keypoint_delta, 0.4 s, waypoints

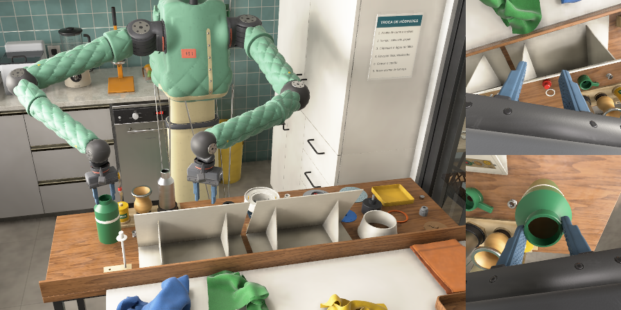R -483 1060 1583, 0 100 0, -87 1 -50, 51. L -88 948 1421, 0 100 0, -96 0 29, 48. Base. Camera 2081, 0 48 88, 100 -1 0

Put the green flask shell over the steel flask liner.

R545399545471500515530500485 L500500501 B500500500
